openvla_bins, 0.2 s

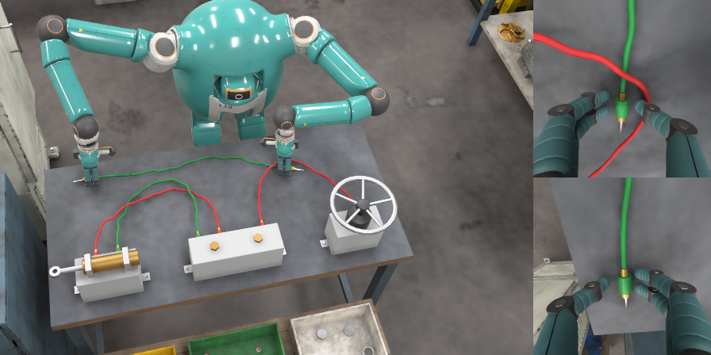R -570 -5 1966, -16 61 78, 26 79 -56, 34, tips 0 -26 146, 12 25 147, -12 25 146. L 67 -38 2034, 5 62 79, 15 -78 60, 33, tips 0 25 145, 12 -25 146, -12 -25 146. Base. Camera 1681, 6 -55 -83

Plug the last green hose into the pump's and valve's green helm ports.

128 128 128 128 128 128 69 128 128 128 128 128 128 128 128 128 127 127 128 128 128 128 71 128 129 128 128 128 128 128 128 128 128 128 128
